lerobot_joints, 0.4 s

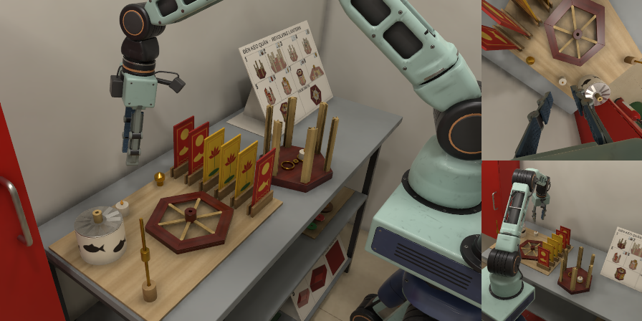R joints -21 44 0 75 9 53 -44, 616 256 998, 9 16 -98, -86 51 0, 46. Torso joints 405. Base. Camera -48 745 1501, 50 -67 -55, -79 -61 4
{"j1.pos": -20.6, "j2.pos": 44.3, "j3.pos": -0.1, "j4.pos": 74.8, "j5.pos": 8.7, "j6.pos": 52.9, "j7.pos": -43.7, "grip.pos": 33, "t1.pos": 405.1, "forward.pos": 0.0, "left.pos": 0.0, "turn_left.pos": 0.0}

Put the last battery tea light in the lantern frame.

{"j1.pos": -22.0, "j2.pos": 53.3, "j3.pos": 0.7, "j4.pos": 71.2, "j5.pos": 8.7, "j6.pos": 46.5, "j7.pos": -42.5, "grip.pos": 33, "t1.pos": 405.1, "forward.pos": -0.2, "left.pos": -0.1, "turn_left.pos": 0.0}
